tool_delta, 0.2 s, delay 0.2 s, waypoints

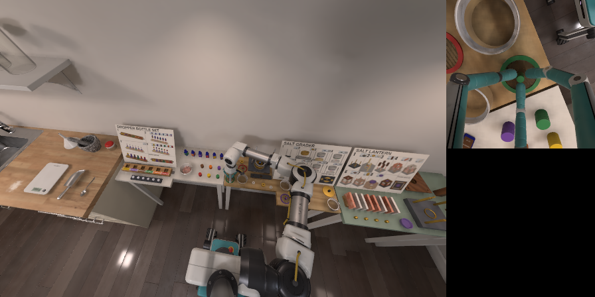R 48 1000 432, 1 100 0, -89 1 -45, 15, tips 0 -13 199, 13 8 200, -12 7 199. Base. Camera 1879, 0 82 57, 100 0 0

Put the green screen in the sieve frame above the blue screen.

R500500504500500500485t500510497i487492496m512493496 B500500500
